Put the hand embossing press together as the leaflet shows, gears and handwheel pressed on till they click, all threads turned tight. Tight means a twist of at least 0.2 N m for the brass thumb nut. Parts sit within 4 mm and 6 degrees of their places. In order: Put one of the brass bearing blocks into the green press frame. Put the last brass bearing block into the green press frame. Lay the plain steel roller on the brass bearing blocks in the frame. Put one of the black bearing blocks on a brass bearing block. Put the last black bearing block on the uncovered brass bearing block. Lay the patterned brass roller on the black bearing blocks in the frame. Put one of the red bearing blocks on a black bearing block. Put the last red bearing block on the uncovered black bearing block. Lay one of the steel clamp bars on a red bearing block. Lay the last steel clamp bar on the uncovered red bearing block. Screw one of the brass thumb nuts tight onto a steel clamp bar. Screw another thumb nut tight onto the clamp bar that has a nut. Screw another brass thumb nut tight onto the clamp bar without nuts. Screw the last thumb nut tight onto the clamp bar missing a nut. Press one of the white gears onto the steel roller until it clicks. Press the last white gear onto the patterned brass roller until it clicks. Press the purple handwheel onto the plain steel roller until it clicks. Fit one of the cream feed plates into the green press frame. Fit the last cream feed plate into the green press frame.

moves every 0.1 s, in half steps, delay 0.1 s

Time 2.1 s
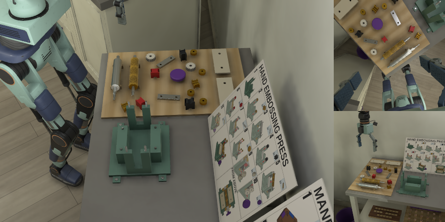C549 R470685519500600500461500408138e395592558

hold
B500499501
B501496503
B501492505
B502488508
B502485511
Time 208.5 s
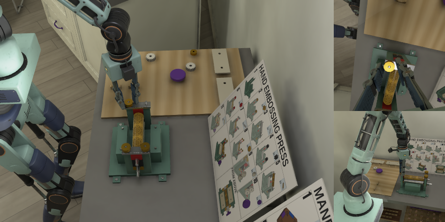C549 R466722454501600499584500554026e397597465

hold
hold
hold
R500500500500548500500
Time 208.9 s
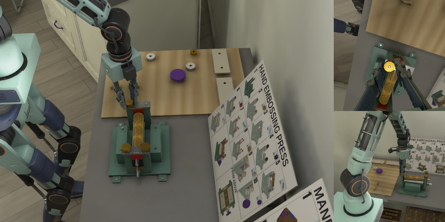C549 R466722454501600499584500555026e397597465

R500500500500594500500
R500500500500610500500
R500500500500614500500
R500500500500614500500
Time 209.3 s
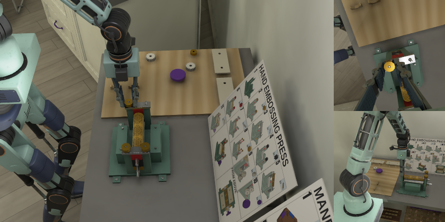C549 R466722454501600499598499481025e398597469

R500500500502614499500
R500500500502612499500
R500500500500614500500
R500500500500614500500
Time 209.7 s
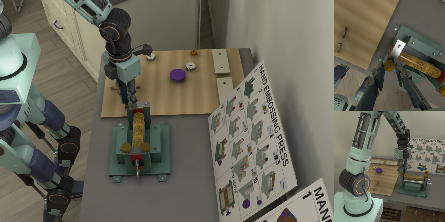C549 R466722454501600499549499413025e400596474

R500500500500612500500
R500500500500614500500
R500500500500614500500
R500500500500612500500e505500512
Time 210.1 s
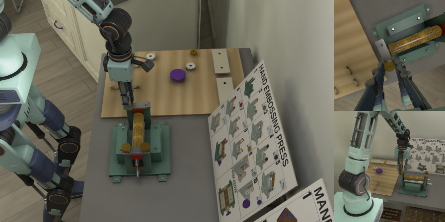C549 R466722454501600499468499405025e401596478

R500500500502614499500
R500500500502614499500
R500500500500616500500
R500500500500616500500
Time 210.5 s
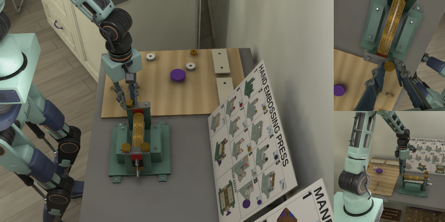C549 R466722454501600499407500463025e403596482

R500500500502612499500
R500500500502614499500
R500500500500616500500
R500500500500616500500
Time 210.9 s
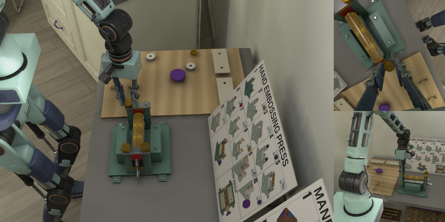C549 R466722454501600500411501545026e404597486

R500502500500606500500
R500502500500566500500
R500500500500526500500
hold
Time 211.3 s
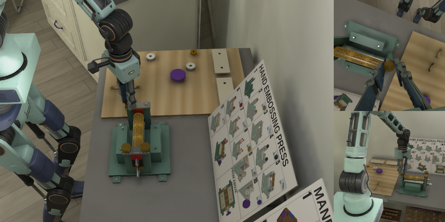C549 R466722454501600500444501583026e406597489

hold
R500500500500546500500
R500500500500584500500
R501500502500562500500
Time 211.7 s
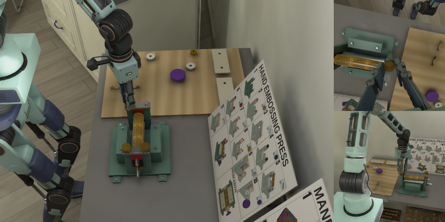C549 R466722454501600500472501596026e406598491

hold
hold
hold
R498500501500502500510
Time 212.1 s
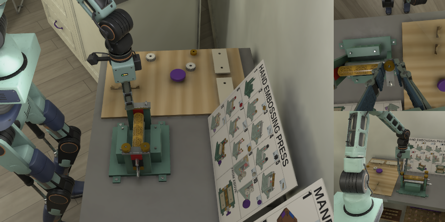C549 R466722454501600500481501598025e407598492

R498500501500502500508
R500500500
hold
R501486502500496500500
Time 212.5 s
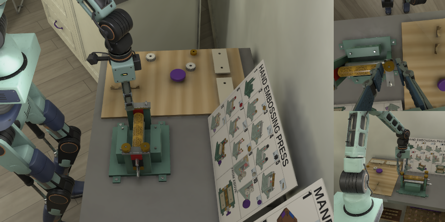C549 R466722454501600500482501598033e407598492

R502462506500492500500
R514456525500476500504
R535472555500450500500
R549498577498432501500
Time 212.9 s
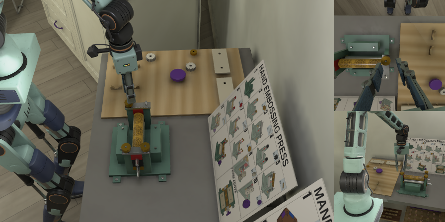C549 R469714460501600500462501592037e403596493

R551516583498428501500
R551524586500426500500
R551526583500428500500
R552526584500426500500
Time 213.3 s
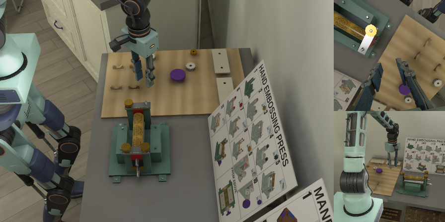C549 R481719479500600499418501558037e410600497

R551526583503428500500
R551526586503426500500
R551528586502426499500
R551528586502426499500
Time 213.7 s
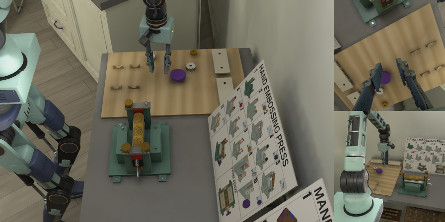C549 R492725497500600499400500506038e419607501

R552526584502426499500
R552526584502426499500
R551528586502426499500
R548528583502428499500
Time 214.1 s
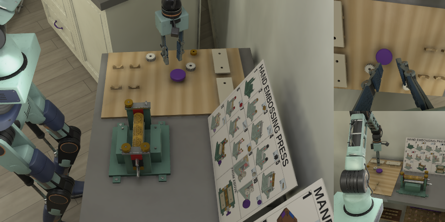C549 R504731516500600499413499451037e429617505

R551526583502428499500
R551526583502428499500
R550528581502428499500
R546530574502434499500
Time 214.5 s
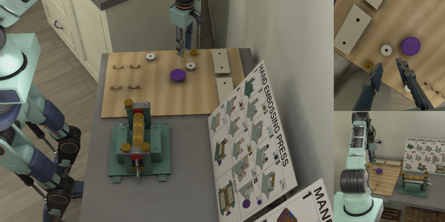C549 R515736534500600500451499413037e438632510

R538530562502444499500
R528530547502454499500
R519528531502464499500
R510522518502476499500
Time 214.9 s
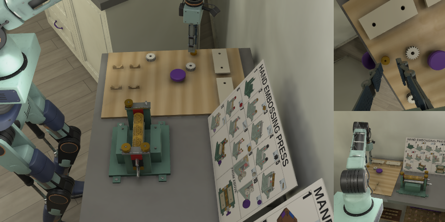C549 R521743545500600500485500401038e444646515

hold
hold
R500500500
hold
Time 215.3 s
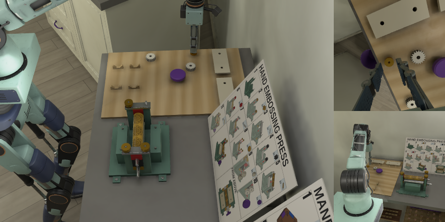C549 R522744545500600500490500401038e444647515

hold
R500506500500498500500
R500516500
R498522501
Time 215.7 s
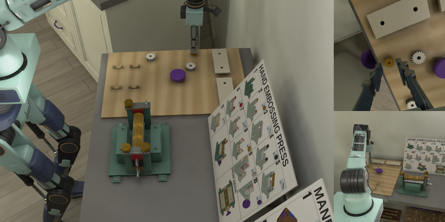C549 R522746545500600500491500400038e444648515

R498524501
R500520500
R502516499
R500510500
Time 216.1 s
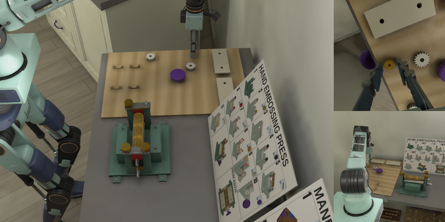C549 R522750546500600500491500400038e445650515

R500506500
hold
hold
R500500500500500500476
hold
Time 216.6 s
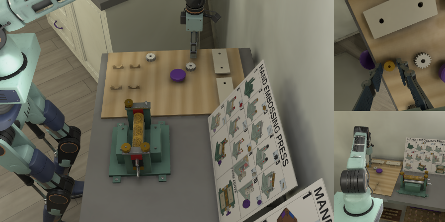C549 R522751546500600500491500400037e445650515

hold
hold
hold
hold
